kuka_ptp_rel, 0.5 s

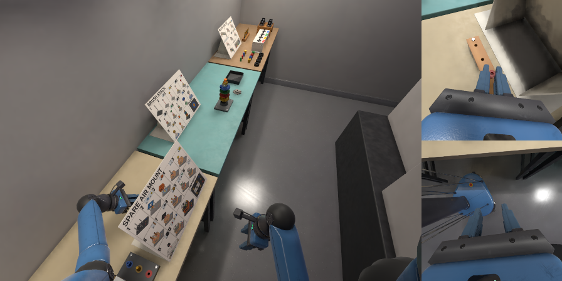R joints 1 -22 131 19 -106 113, 303 -152 1012, 5 30 -95, 95 -31 -5, 44. L joints 27 16 60 46 -76 81, 556 279 897, 37 -59 -71, -86 -50 -4, 14. Torso joints 841. Base. Camera 109 -9 1765, 67 -7 -74, -11 -99 0

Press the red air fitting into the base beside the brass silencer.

R: PTP_REL {A1 0.02, A2 0.13, A3 -0.12, A4 0.01, A5 -0.05, A6 0.00}
L: PTP_REL {A1 3.26, A2 -9.70, A3 29.90, A4 -11.61, A5 -16.55, A6 -20.26}
L: GRIP(0.4)
